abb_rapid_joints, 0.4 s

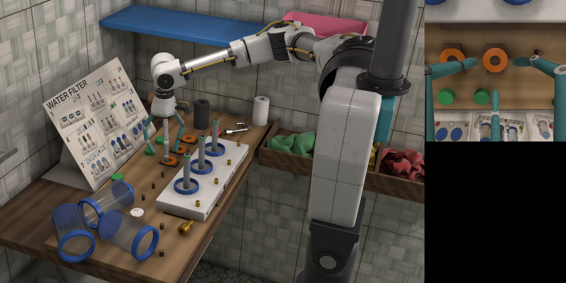R joints 73 58 -93 84 82 -72 -32, 589 -445 835, -1 0 -100, 50 87 0, 69, tips 0 -41 199, 35 20 199, -35 20 199. Torso joints 428. Base. Camera -25 849 1702, 29 -82 -50, -93 -36 5
MoveAbsJ [73.0,57.6,-92.8,83.9,82.1,-71.9,-32.2], vmax, fine, tool0;
g_MoveTo 68.6;
Set_thumb [0.0,-40.7,199.1];
Set_index [35.4,20.4,199.3];
Set_middle [-35.0,20.4,199.1];
Set_torso [428.4];
Set_base [0.0,0.0,0.0];

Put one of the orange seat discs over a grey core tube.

MoveAbsJ [72.5,57.2,-93.0,83.4,81.5,-71.3,-32.1], vmax, fine, tool0;
g_MoveTo 69.0;
Set_thumb [0.0,-40.9,199.1];
Set_index [35.6,20.6,199.3];
Set_middle [-35.3,20.6,199.2];
